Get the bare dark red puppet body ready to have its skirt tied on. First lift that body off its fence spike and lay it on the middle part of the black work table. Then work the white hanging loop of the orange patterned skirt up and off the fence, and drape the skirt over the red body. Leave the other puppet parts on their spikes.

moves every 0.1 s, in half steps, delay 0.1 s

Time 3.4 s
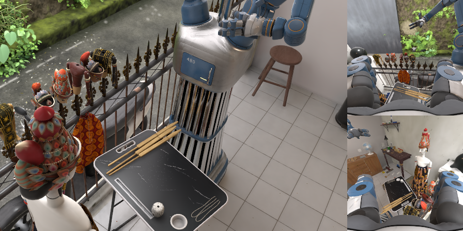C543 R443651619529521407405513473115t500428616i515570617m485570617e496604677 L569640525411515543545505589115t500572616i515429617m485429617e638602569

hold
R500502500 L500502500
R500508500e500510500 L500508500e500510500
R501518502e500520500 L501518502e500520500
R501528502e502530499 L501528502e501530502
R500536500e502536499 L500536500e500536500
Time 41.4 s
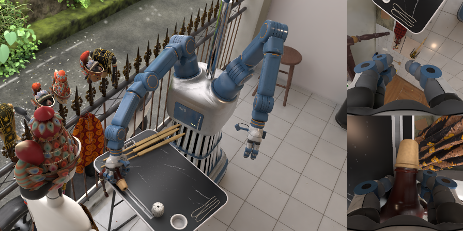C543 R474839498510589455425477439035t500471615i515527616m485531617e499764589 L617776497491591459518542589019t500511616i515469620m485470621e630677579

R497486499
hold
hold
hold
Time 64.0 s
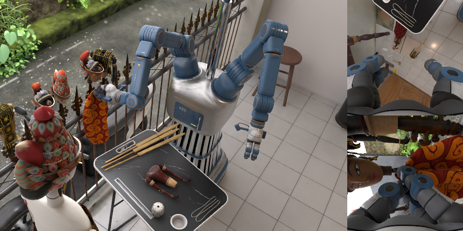C543 R443778579417521551517598488000t500502612i523496612m477500615e502709601 L617776498491591459518542589071t500548616i515454618m485454618e630677579

hold
hold
hold
hold
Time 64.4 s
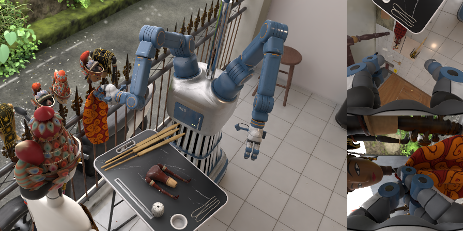C543 R443778579417521551517598488000t500502612i523496612m477500615e502709601 L617776498491591459518542589071t500548616i515454618m485454618e630677579

hold
hold
R509494495499500498500
R519488487496500495500
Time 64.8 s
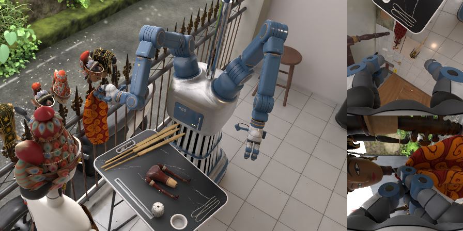C543 R444778579417521551518598488000t500502612i523496612m477500615e502709601 L617776498491591459518542589071t500548616i515454618m485454618e630677579

R532480478493500492500
R544474469492500490500
R555468459491500486500
R565462451487500481500
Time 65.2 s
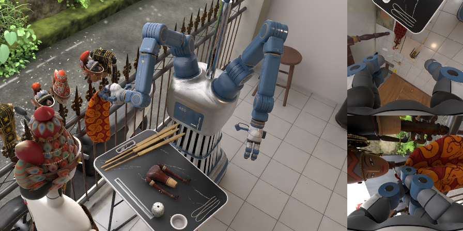C543 R452773573418529550524596483000t500502612i523496612m477500615e505706602 L617776498491591459518542589071t500548616i515454618m485454618e630677579

R569456450484498480500
R572452451484496478500
R572446451479496476500
R574442450476496475500
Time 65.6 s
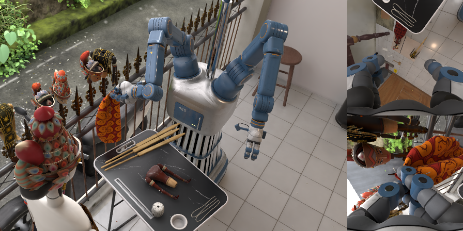C543 R467763562424548543540588472000t500502612i523496612m477500615e511699604 L617776498491591459518542589071t500548616i515454618m485454618e630677579

R574442450476494475500
R574442450475492473500
R574444450473494473500
R575450448473494473500
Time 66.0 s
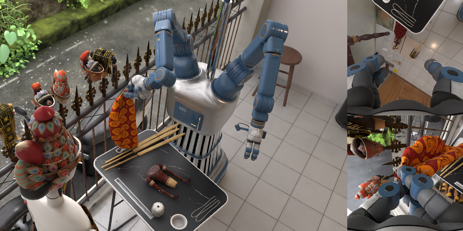C543 R484750550434570528558571459000t500502612i523496612m477500615e515692609 L617776498491591459518542589071t500548616i515454618m485454618e630677579

R573460444473494473500e508496499
R574468440476492475500e507502491
R575480435476492475500e511508483
R575490431473494473500
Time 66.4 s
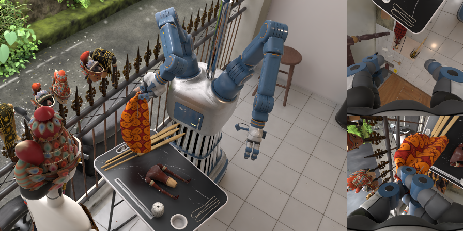C543 R500742537449585510572549451000t500502612i523496612m477500615e518691609 L617776498491591459518542589071t500548616i515454618m485454618e630677579

R576498428473494473500
R576504426474494475500
R577508426474494475500
R577508426476492475500
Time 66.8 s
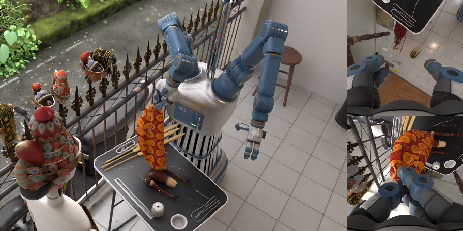C543 R517742521467594490582523447000t500502612i523496612m477500615e522694603 L617776498491591459518542589071t500548616i515454618m485454618e630677579

R574508427476492475500
R567508432477494476500
R558506443480496480500
R547504453484496485500
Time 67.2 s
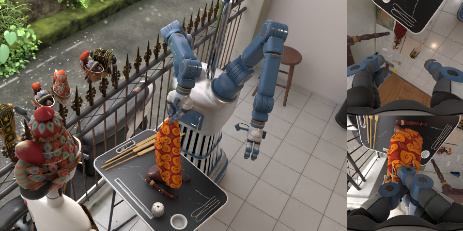C543 R533744505485595473586499450000t500502612i523496612m477500615e526700597 L617776497491591459518542589071t500548616i515454618m485454618e630677579

R533502467488496490500
R520502480491498493500
R509500490
hold
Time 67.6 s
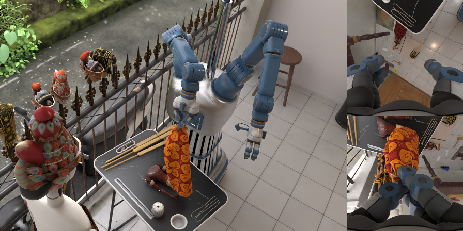C543 R540744499493593465587488452000t500502612i523496612m477500615e528704593 L617776497491591459518542589071t500548616i515454618m485454618e630677579

hold
hold
hold
R501500502
